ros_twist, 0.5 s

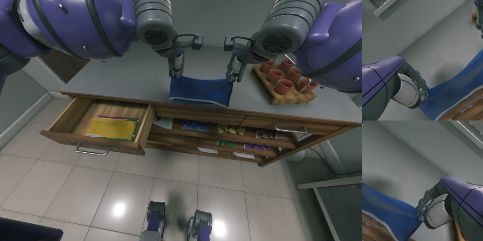R 548 -113 957, 2 0 -100, 100 0 2, 0, tips 18 49 120, 24 60 126, 4 56 124, -13 53 122. L 546 73 958, 2 0 -100, -100 5 -2, 0, tips 17 -48 121, 22 -59 126, 4 -55 124, -13 -52 122. Base. Head 8 56. Camera 177 10 1225, 55 8 -83, 14 -99 0

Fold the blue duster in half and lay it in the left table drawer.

right_twist: {linear: {x: 0.000, y: 0.000, z: 0.000}, angular: {x: 0.00, y: 0.00, z: 0.00}}
right_gripper: {position: 0.000}
right_thumb: {thumb_x: 0.000, thumb_y: 0.000, thumb_z: 0.000}
right_index: {index_x: 0.000, index_y: 0.000, index_z: 0.000}
right_middle: {middle_x: 0.000, middle_y: 0.000, middle_z: 0.000}
right_ring: {ring_x: 0.000, ring_y: 0.000, ring_z: 0.000}
left_twist: {linear: {x: 0.000, y: 0.000, z: 0.000}, angular: {x: 0.00, y: 0.00, z: 0.00}}
left_gripper: {position: 0.000}
left_thumb: {thumb_x: 0.000, thumb_y: 0.000, thumb_z: 0.000}
left_index: {index_x: 0.000, index_y: 0.000, index_z: 0.000}
left_middle: {middle_x: 0.000, middle_y: 0.000, middle_z: 0.000}
left_ring: {ring_x: 0.000, ring_y: 0.000, ring_z: 0.000}
cmd_vel: {linear: {x: -0.008, y: 0.117}, angular: {z: 0.004}}
head: {pan: 0.00, tilt: 0.00}
